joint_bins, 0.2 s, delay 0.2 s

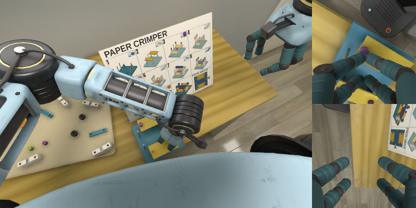R joints 101 91 -76 130 106 -109 28, 323 -343 305, 0 0 -100, 97 24 0, 40, tips 19 -28 131, 19 28 131, -19 28 131, -19 -28 132. L joints 85 -8 -106 108 -102 82 -108, 236 -94 85, 6 6 -100, -68 73 0, 0, tips 18 9 130, 19 -6 130, -19 -7 130, -19 7 130. Torso joints 762. Base. Head -13 63. Camera 115 -17 601, 44 -10 -89, -22 -98 0

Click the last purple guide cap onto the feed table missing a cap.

128 128 128 128 128 128 128 90 128 128 128 128 128 128 128 128 128 128 128 128 133 160 132 149 133 129 146 59 128 128 128 128 128 128 128 128 128 128 128 128 128 128 128 128 128 128
